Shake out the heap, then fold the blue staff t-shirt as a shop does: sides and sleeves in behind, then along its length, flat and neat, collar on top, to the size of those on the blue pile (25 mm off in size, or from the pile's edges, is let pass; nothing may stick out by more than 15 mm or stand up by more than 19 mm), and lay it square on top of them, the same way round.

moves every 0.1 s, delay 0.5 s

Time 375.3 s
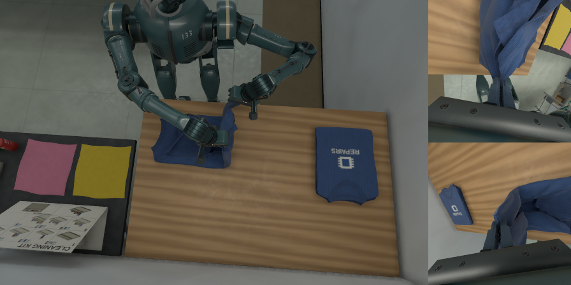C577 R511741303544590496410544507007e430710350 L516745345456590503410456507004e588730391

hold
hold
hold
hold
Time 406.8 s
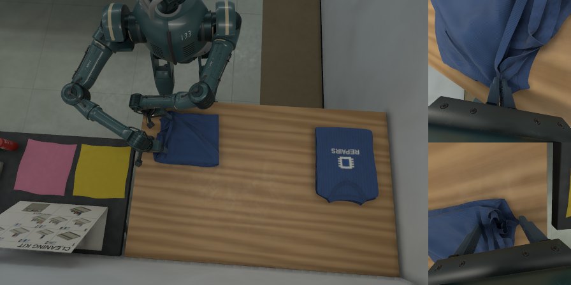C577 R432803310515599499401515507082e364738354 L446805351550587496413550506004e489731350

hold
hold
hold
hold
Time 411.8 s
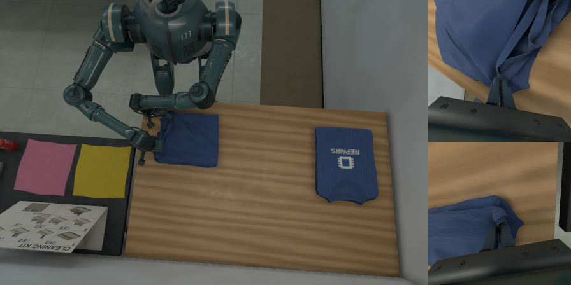C577 R434807312516599499402517507008e364740354 L446804351549587496413550506004e489731350

R508487498501501495500 L504488500499500504500
R508486499501500495500 L503488500498500504500e509487498
R508486499502500494500 L503489500498500503500e510489498
R506490499501500495500 L502491500499500502500e507492499
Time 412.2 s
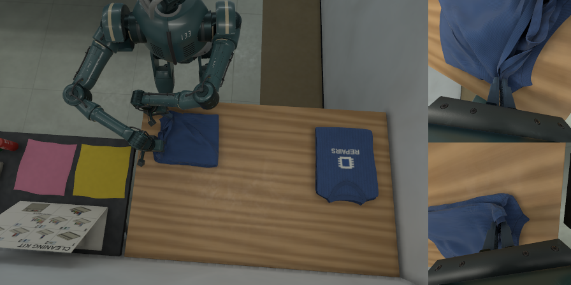C577 R437803311523597501403522507008e364740354 L447800351545589494411545505004e493728348

R505494499501500497500 L502493500500500502500e506496499
R503496500
R501498500500500499500
hold
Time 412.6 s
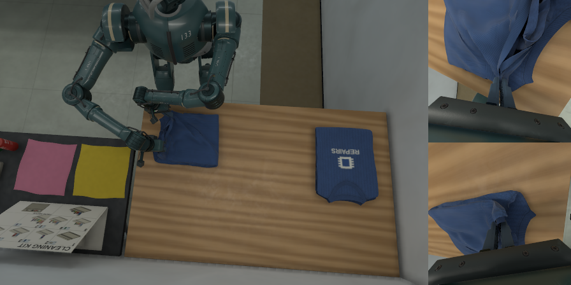C577 R441796310531595503405531508008e364739354 L449794351539592492408540504004e498723347

hold
hold
hold
hold
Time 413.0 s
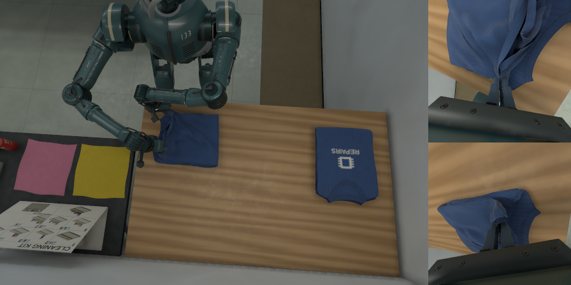C577 R443793310535594504406534509008e365738353 L450792351537593491407537504004e501721346

hold
R505494500 L504496499499500501500
R511488499500500499500 L509490499500500502500
R517483498500500498500 L515485499500500504500
R522479498500500497500 L519482498500500505500
R524476498500500497500 L521480498500500505500
R524476498500501497500 L521479498501501504500
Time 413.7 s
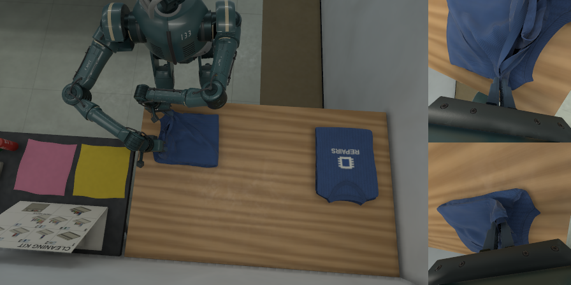C577 R443793310535594504407534509008e364738354 L450792351537592491407538504004e501721346

R524478498500501497500 L521480498501501504500
R524478498500500497500 L522481498500500504500
R525478498499500497500 L523481498500500505500
R525477498499500497500 L523480498501500506500
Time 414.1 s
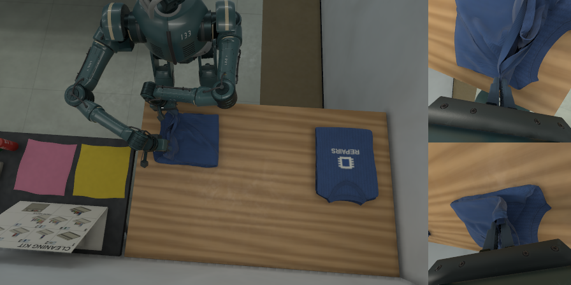C577 R451785309537593504408537509008e368736351 L457785351531595491405532504004e510718345

R525477498 L523480498501500506500e537489511
R525478498500500498500 L523480498500500506500
R526478498500500497500 L524480497500500506500
R526478498500501497500 L525481497501501506500
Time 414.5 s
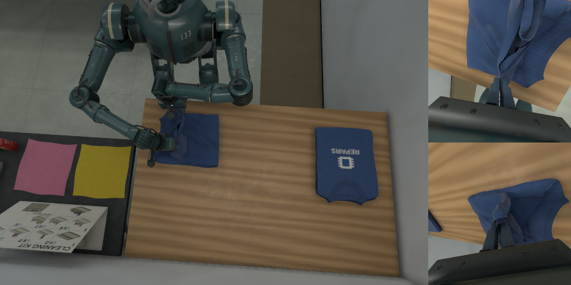C577 R461776308541591504409540509008e376733348 L466776350525597491403525505004e524713346

R526479498500501497500 L525481497500501506500
R526481498500500497500 L525482498500500506500
R526482498499500497500 L526484498501500506500
R527483499499500497500 L526485498501500506500
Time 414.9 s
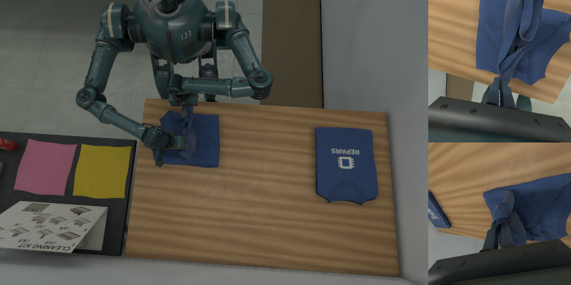C577 R471767307543590503410543509008e384728345 L475768349516598492402517506004e541709350

R527483499500500497500 L527485498500500506500
R527484498500500497500 L527486498500500505500
R527485498 L528487497500501505500
R527486498500501498500 L528487497501501505500
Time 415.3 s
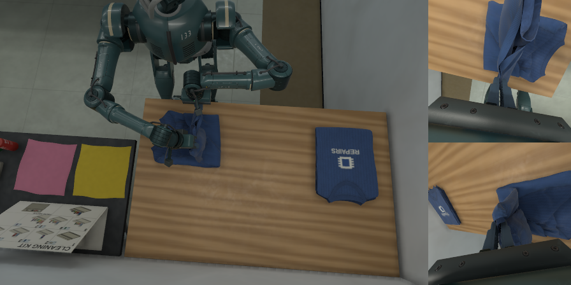C577 R483757306547588503412546510008e394724343 L487759348505600492400506507004e557708358

R528487498500501497500 L529488498501500506500
R527488498499500497500 L528489498500500505500
R522490499499500498500 L524491498500500504500
R515493499500500498500 L517494499500500503500
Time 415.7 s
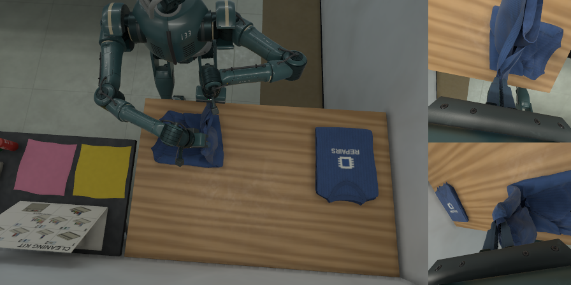C577 R495750305550587503414550509008e405720343 L499753347496600493400497507004e571710369

R508497499 L509497499
hold
R500500500
hold
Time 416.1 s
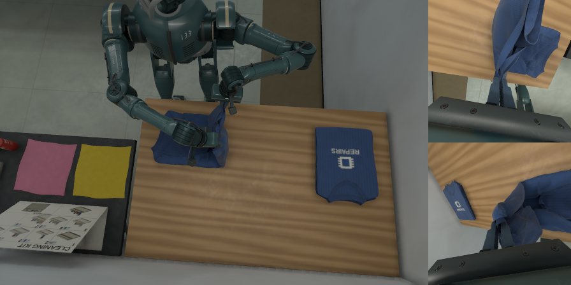C577 R507744304552585502415552509008e418716345 L511748346488599494401489508004e581714381

hold
hold
R500499500
hold
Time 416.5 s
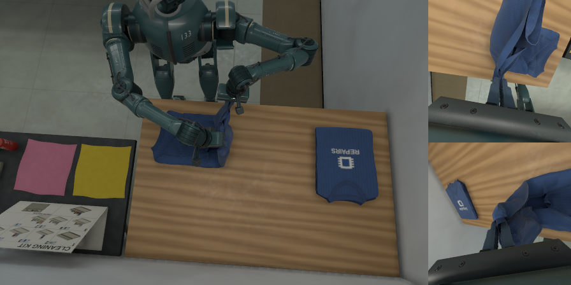C577 R510743304553584502416553509008e423715347 L514747346486599494401487508004e584715386

R501499500
hold
hold
hold
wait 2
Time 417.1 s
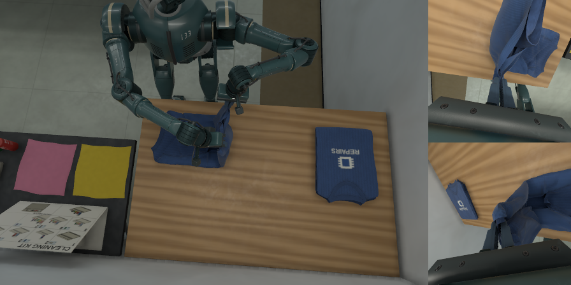C577 R510743304554584502416553509008e423715347 L514747346486599494401487508004e584715385

hold
R497503498 L496504501
R493507497 L492507501500500499500
R489511497 L487511501500500498500e494495491
R487514498 L484514502500500497500e490495486
R484515499 L482514502500500496500
R483515500 L482514502500500495500
R481514501 L482513502499500495500
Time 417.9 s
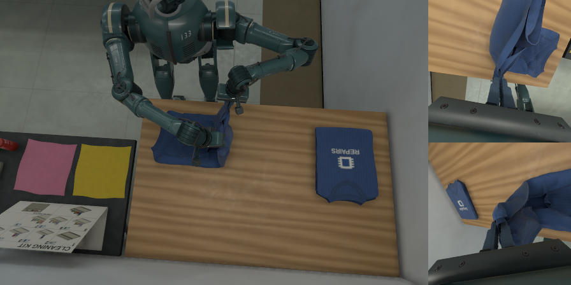C577 R510743304553584502416553509008e423715346 L514747346486599494401487508004e584715385

R481514501 L482512502499499495500
R481514501 L482513502500499495500
R481515501 L482514501500500494500
R481515501 L482513501500500494500
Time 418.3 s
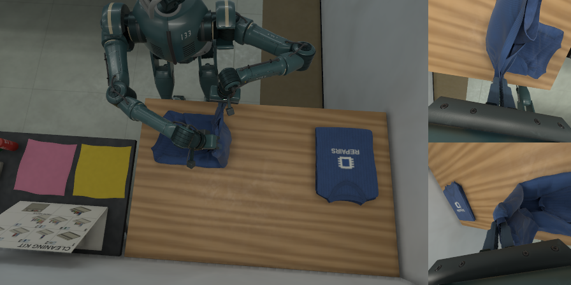C577 R504749303554584502416553509008e415719344 L507753346491599494401492508004e580713379

R482515501500500499500 L483514502500500494500
R483515501 L484514502499499494500
R483516501500500499500 L483515502499499494500
R483516501 L483515501500500494500
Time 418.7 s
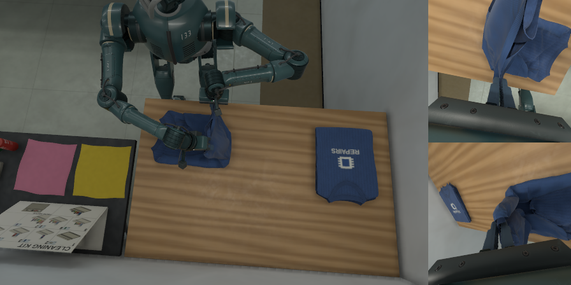C577 R496755304554584502416553509008e405724343 L500758347500600493400500507004e572712370

R483516501500500499500 L483515501500500494500
R483515501 L484514501500500494500
R483516501500500499500 L484514502500500493500e471498486
R483516501500500498500e482508504 L484515502499499493500
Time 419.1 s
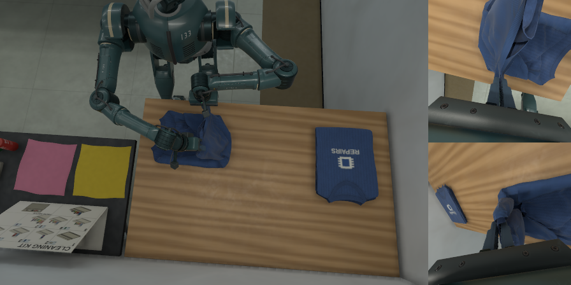C577 R488762304554584502416554509008e396729343 L492765348510599492401510506004e562712361

R482516501 L484514501499499494500
R483515501500501498500 L484514502500500494500
R483516501500501497500 L484515502500500495500
R483515501500500497500 L483515501500500495500
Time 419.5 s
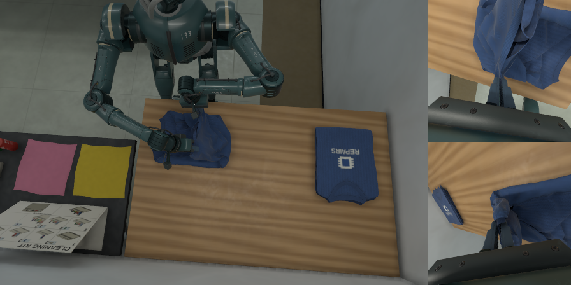C577 R482768305555584502417555509008e388733344 L486770348518598492402518506004e549713353

R483515501500500497500 L484515501500500494500
R483515501500500497500 L484514502499499494500
R482515501500500497500 L484514502499499495500
R483515501500500497500 L484514502500500495500
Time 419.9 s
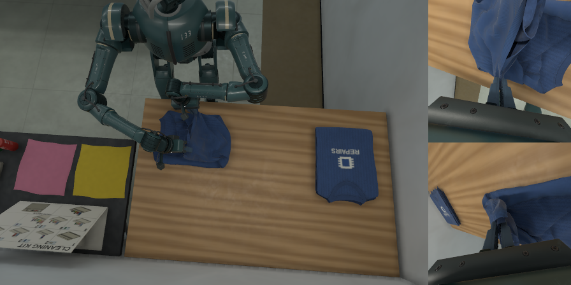C577 R474775305556583502418556510008e380737347 L479777349528596491404528505004e536714348

R483515501500500497500 L484514502500500495500
R483515502500500497500 L484514502500500495500e468502501
R482515501499501497500 L484514501500500495500e466495503
R482514501499501497500 L483513501500500495500
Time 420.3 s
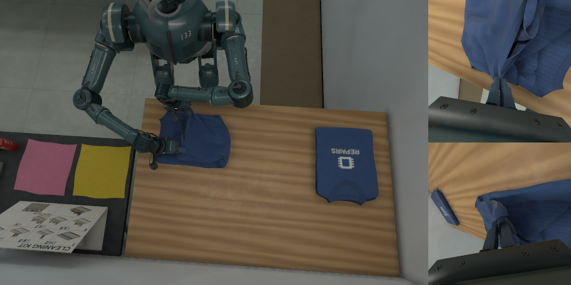C577 R466783306560580501421560510008e373742350 L471784349537592491407538504004e523717345

R482514501500500497500 L483513502499500496500
R483514501500500496500 L484513502499499497500
R482515501500500496500 L484513501500499497500
R482514502500500497500 L484513502500500496500
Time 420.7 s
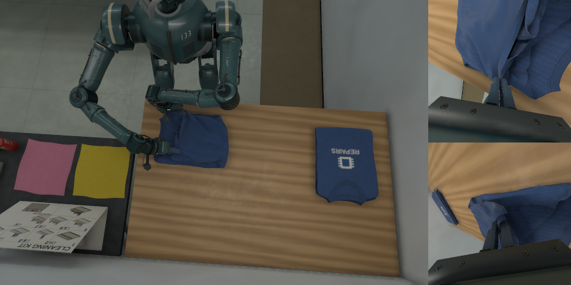C577 R459789307563577501423563510008e366747355 L465789350543590491410544503004e511720345

R482513501500500497500 L484512502500500496500
R485510501500500497500 L487510501500500497500
R490508501 L491507501500500498500
R495504500 L495504501
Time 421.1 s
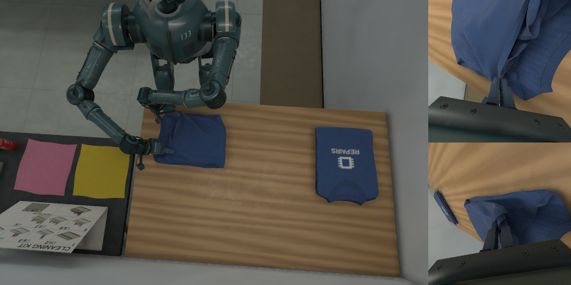C577 R450796307567574500426567510008e360751360 L457796351550586490414550502004e499722347

hold
hold
R500500500
hold
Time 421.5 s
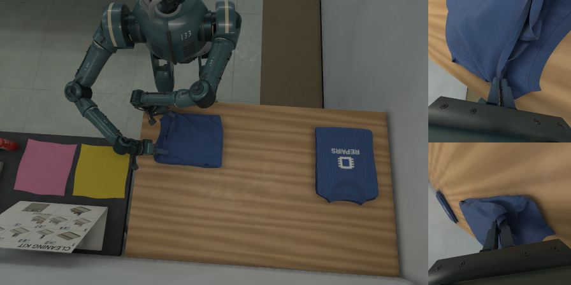C577 R443801308571571500430570510008e356754365 L450801351555583491417555502004e489727349

hold
hold
hold
L500500500500500499500
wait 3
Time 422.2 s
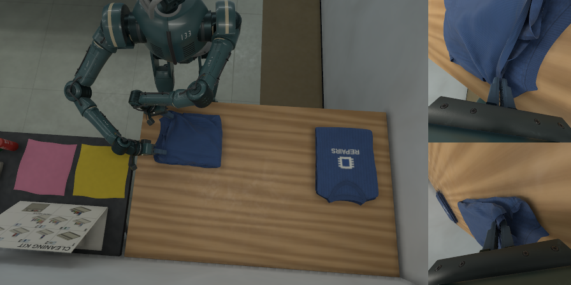C577 R442802308571571500430570510008e355755365 L449802352555583490417556502004e487728350

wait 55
R499501500499500499500 L499501500
R498502500 L497502500
R496503500 L496504500501500501500
R495503500499500500500 L495505500502500501500
R495504500498500500500 L494505500
R495504500 L494505501502500500500
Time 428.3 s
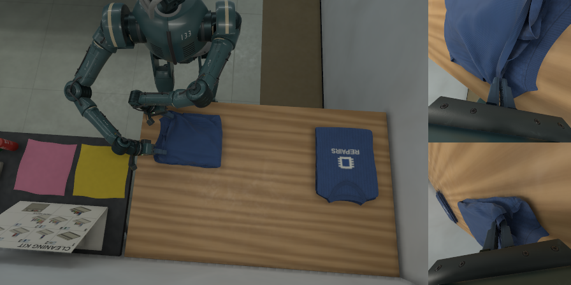C577 R442802308571571500430570510008e355755365 L449802352556582490417556502004e487728350

R496504500499501500500 L495504501
R497503499 L496503501501500501500
R499501500499500500500
hold
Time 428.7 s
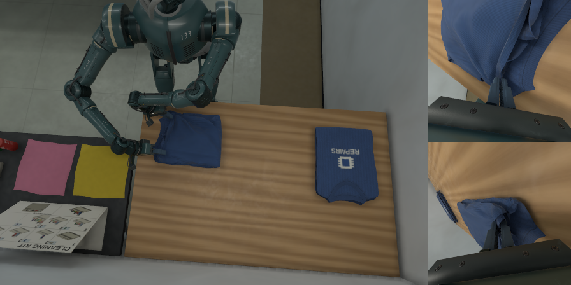C577 R440804308571570499430571509008e354755366 L447804351555583492417555503004e486730351

R500500500
hold
R500499500500500500536 L501499500500500500540
R503497500 L503498499
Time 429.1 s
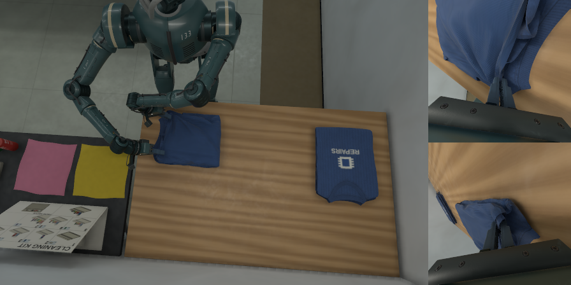C577 R438805308571571497430571508008e353756368 L445805352554584493416555504004e484731352

R505495499 L506496499
R506494499 L508495500
R506494500 L508495500
L504497500
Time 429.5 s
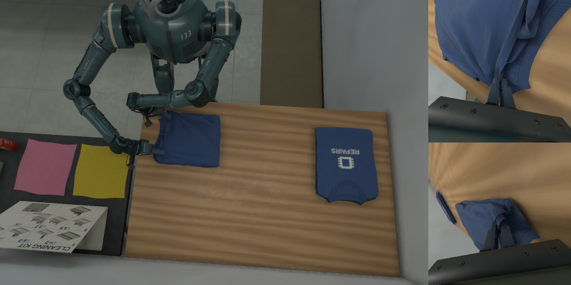C577 R438805308571571497430571508008e353756368 L445805352554584493416554504006e484731352

R501499500
L500500500
hold
L500500500
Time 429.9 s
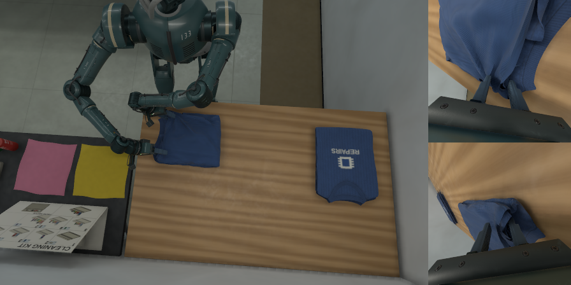C577 R440803308571571497430571508042e354755367 L448804352554584493416554504042e487730350

R497499500500500502500 L497500500501500501500
R492498500499500504500 L492499501501500502500
R488496500498500506500 L489497501502500503500
R485495500498500508500 L487495501503500505500
R485493501499500512500 L486491502502500508500e501492499
R485492501500500515500 L487489502501500510500
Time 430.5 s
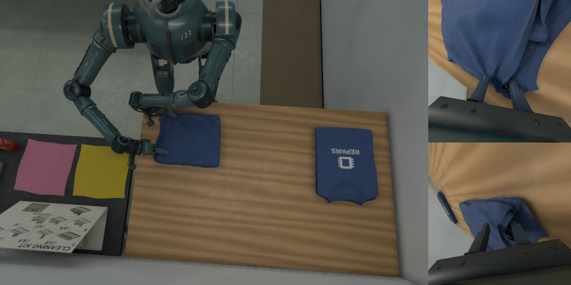C577 R441802308571571497430571507044e354755366 L448803352554584493416554504044e488730350

R488491500501500516500 L489489502501500511500
R491493500502500516500 L493491501501500511500
R495494500501500516500 L496492501501500511500
R497495500501500516500 L498494501501500511500
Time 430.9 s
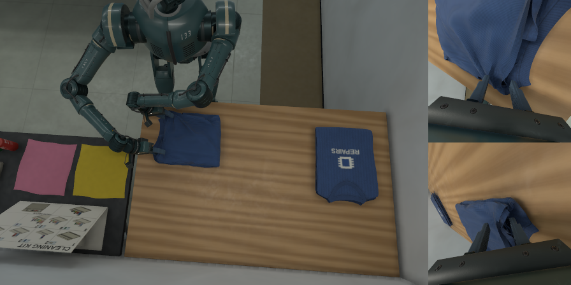C577 R436801308564576496424564506044e352752367 L444802352550587496414550506044e487730350

R498496499501500516500 L498495501500500511500
R499497499501500515500 L499496500500500511500
R501498499501500513500 L500498500501500509500
R501498499501500509500 L501499500501500506500
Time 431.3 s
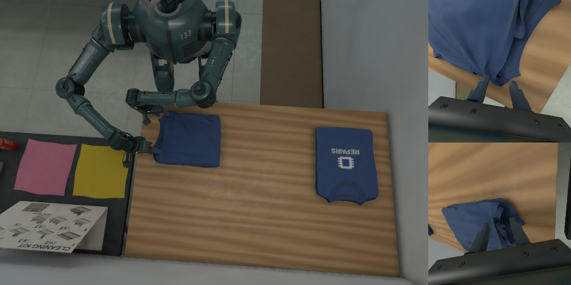C577 R431798308545589497411545507044e353744363 L439797353536593497407536507044e491726349

R501499500500500505500
hold
hold
hold
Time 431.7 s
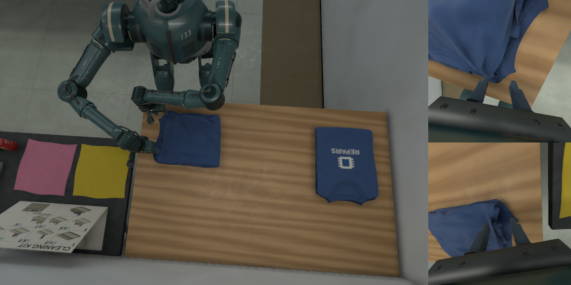C577 R430796308523597498403523507044e360739357 L438795353520598498402520507044e500726346

hold
hold
R500503500500500500528 L500503500500500500528
R500505499 L500505500
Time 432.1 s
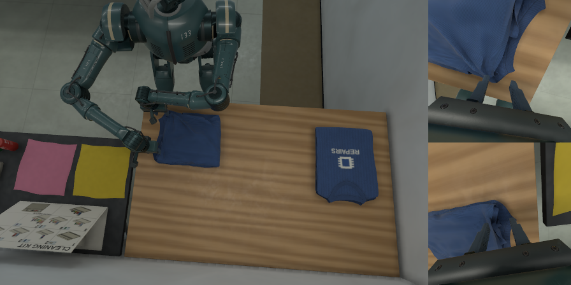C577 R430795308514599498401514507044e363737354 L438795353514599499401514507044e504726346

R501508499500500499500 L500508500
R501510499 L500509500
R501512499 L501510500500500499500
R501512499500500499500 L501511500
R501511500 L500511501
R500511500 L500511501
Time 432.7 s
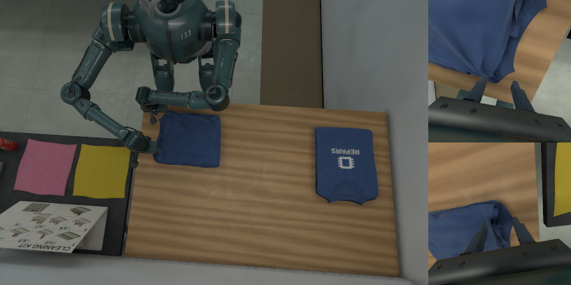C577 R430796308514599498401514507054e363738354 L439796353514599499401515507051e504727346

R500511500 L500511500
R499512500 L499511499
R499512500 L499511500
R499511500 L499510500
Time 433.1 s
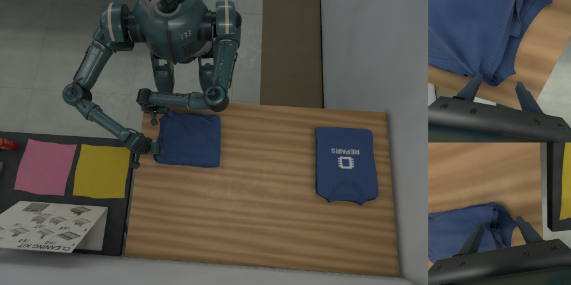C577 R431801307515599499401515507072e364740354 L439800353515599499401515507072e503729346

R499509500 L499508500
R499506500 L499506500
R499503500 L500504500
hold
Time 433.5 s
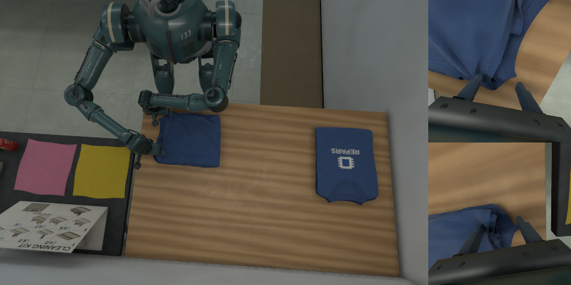C577 R431806307516599499401516507072e364743355 L439805353515599499401515507072e502732346

L500501500500500499500
Le497497500
R500502500e500498499
Re500497499
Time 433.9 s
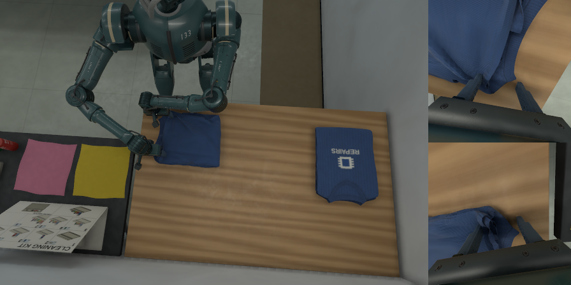C577 R430810307516599499401516507072e364744355 L438809353515599499401515507072e501734346

hold
hold
R503502499500500498466 L503502500500500498466
R505502499500500497500 L506502500500500497500
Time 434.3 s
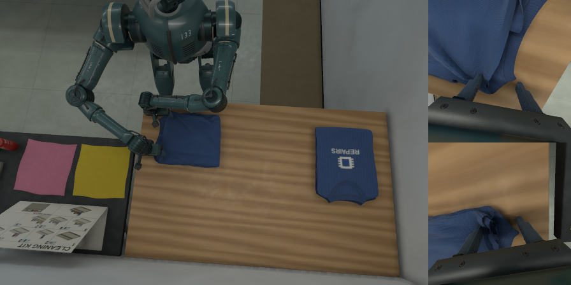C577 R430810307515599498401516507071e364744355 L438809353516599499402516507072e501734346

R508502499500500496500 L509502499500500496500
R509502500500500496500 L510502499500500495500
R507502500500500496500 L509502499500500495500
R505502500500500496500 L507502500500499496500
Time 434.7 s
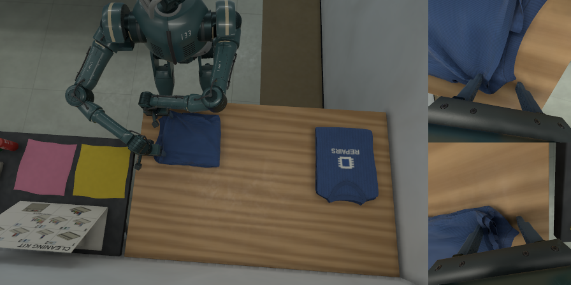C577 R430810307515599499401516507072e364743355 L438809353516599499402516507072e501733346

hold
L504502499500500498500
hold
hold
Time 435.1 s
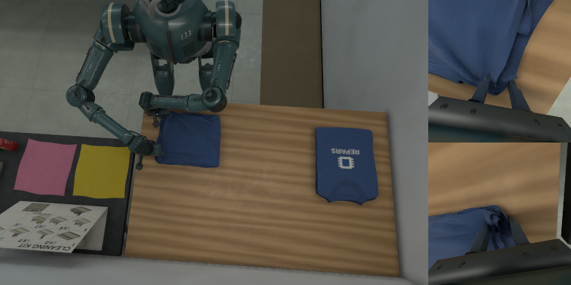C577 R433810307520598498402520507041e365744355 L441809353520598498402520507040e501733346

R505503499500500498490 L505503499500500497490
R508503499499500497490 L508503499500500496490
R509503499499500496490 L511504499500500494490
R508503500500500495490 L511503499500500494490
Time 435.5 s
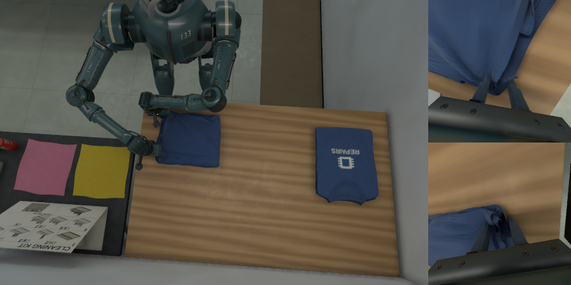C577 R434810307523597498403523507038e364745355 L442809353522597498403522507039e501733346

R506503500500500497490 L510503499500499496490
R504503500500500499490 L508504499500499498490
R502504500500500500492 L504503500500500499490
R501505500501500501493 L503503500500500498490
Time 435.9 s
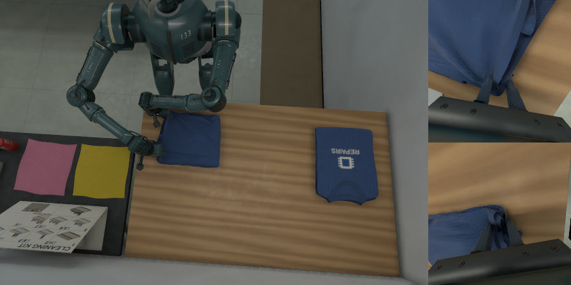C577 R435810307525597498403525507029e365745355 L443809353524597498403524507030e500733346

R500505500501500501494 L503503500500500498490
R500506500500500501495
R500506500500500500495
R499506500500500500495 L501502499501500500494
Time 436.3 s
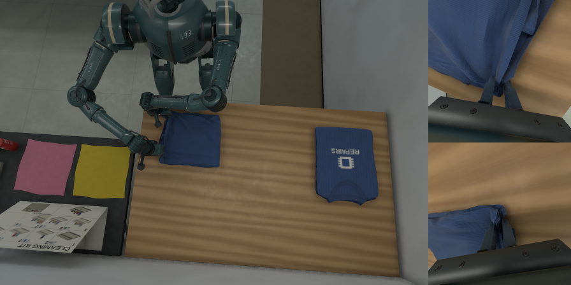C577 R438809307530595497405530507012e365746356 L445809353528596498404528507021e501732346

R499506500 L500502499501500500494
hold
hold
hold
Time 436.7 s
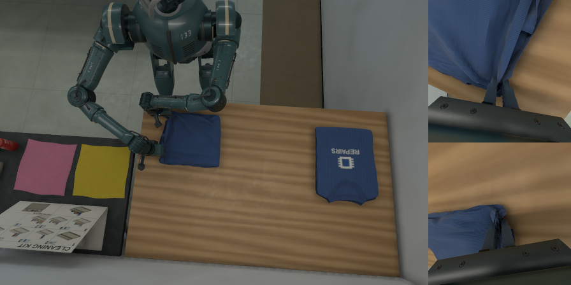C577 R438809307530595498405530507010e365746355 L446809353529596497405530507012e500732346

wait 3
R499502500 L499499500500500500500
R498497500500500499500 L499495500500500499500
R498490500500500497500 L499489500500500497500
R498484500500500496500 L499484500499500496500
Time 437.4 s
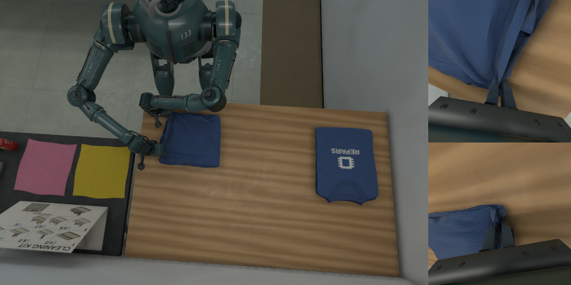C577 R438809307530595497405530507009e365746356 L446809353530595498405530507007e500732347

R500481500500500496500 L500482500499500496500
R502480500500500496500 L501481500500500496500
R503480499500500496500 L503481499500500496500
R504480499500500496500e498496500 L504481499500500496500e498486500
R504483500e498494500 L504484500
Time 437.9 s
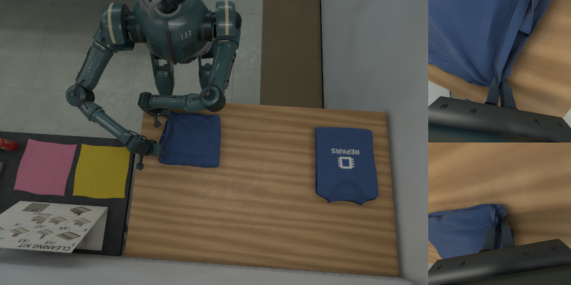C577 R438807307532595497406533507008e363746356 L446807353532595498406532507006e499731347

R503489500500500498500e499494499 L503488500500500498500
R502494499 L503494500
hold
L500500500
